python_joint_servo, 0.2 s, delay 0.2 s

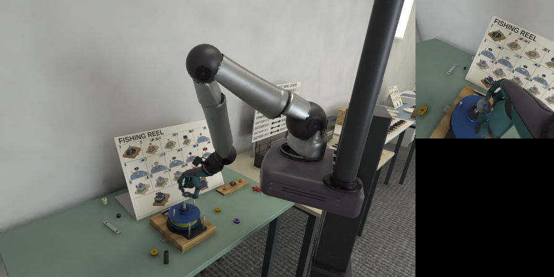R joints -33 64 -27 132 -7 -50 63, 432 44 152, 11 27 -96, 93 -38 0, 19, tips 17 23 107, 17 69 108, 6 45 63, -10 43 57, -22 41 51. Torso joints 939. Base. Camera 17 857 732, 36 -86 -35, -91 -41 6
arm.servo_j([-0.582, 1.115, -0.466, 2.299, -0.117, -0.876, 1.094])
arm.gripper.move(0.019)
arm.move_thumb(0.017, 0.023, 0.107)
arm.move_index(0.017, 0.069, 0.108)
arm.move_middle(0.006, 0.045, 0.063)
arm.move_ring(-0.010, 0.043, 0.057)
arm.move_little(-0.022, 0.041, 0.051)
torso.move(0.939)
base.move(0.000, 0.000, 0.000)

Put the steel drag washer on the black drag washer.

arm.servo_j([-0.612, 1.147, -0.442, 2.270, -0.062, -0.865, 1.093])
arm.gripper.move(0.016)
arm.move_thumb(0.017, 0.025, 0.106)
arm.move_index(0.018, 0.065, 0.106)
arm.move_middle(0.006, 0.044, 0.066)
arm.move_ring(-0.010, 0.042, 0.059)
arm.move_little(-0.021, 0.040, 0.053)
